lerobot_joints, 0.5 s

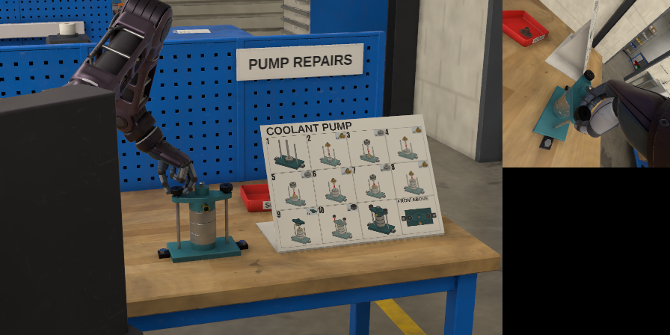R joints -23 129 -34 106 95 -59 148, 249 -548 157, 0 -1 -100, -69 -73 1, 22, tips 12 21 104, 21 55 105, 5 57 105, -8 36 47, -18 35 43. Torso joints 678. Base. Camera -1016 493 712, 67 -68 -30, -71 -70 0
{"j1.pos": -22.6, "j2.pos": 129.2, "j3.pos": -33.7, "j4.pos": 106.4, "j5.pos": 95.2, "j6.pos": -59.0, "j7.pos": 148.5, "grip.pos": 28, "thumb_x.pos": 11.5, "thumb_y.pos": 21.0, "thumb_z.pos": 104.0, "index_x.pos": 20.6, "index_y.pos": 55.3, "index_z.pos": 105.4, "middle_x.pos": 5.0, "middle_y.pos": 56.9, "middle_z.pos": 105.0, "ring_x.pos": -8.4, "ring_y.pos": 35.5, "ring_z.pos": 46.9, "little_x.pos": -18.2, "little_y.pos": 35.0, "little_z.pos": 43.0, "t1.pos": 677.7, "forward.pos": 0.0, "left.pos": 0.0, "turn_left.pos": 0.0}

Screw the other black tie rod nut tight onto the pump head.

{"j1.pos": -28.3, "j2.pos": 130.6, "j3.pos": -31.4, "j4.pos": 99.9, "j5.pos": 109.1, "j6.pos": -61.3, "j7.pos": 149.6, "grip.pos": 36, "thumb_x.pos": 11.7, "thumb_y.pos": 16.7, "thumb_z.pos": 104.1, "index_x.pos": 20.8, "index_y.pos": 59.5, "index_z.pos": 105.7, "middle_x.pos": 5.1, "middle_y.pos": 60.8, "middle_z.pos": 105.5, "ring_x.pos": -8.6, "ring_y.pos": 35.6, "ring_z.pos": 46.7, "little_x.pos": -17.9, "little_y.pos": 35.0, "little_z.pos": 43.0, "t1.pos": 677.3, "forward.pos": 0.0, "left.pos": 0.1, "turn_left.pos": 0.0}
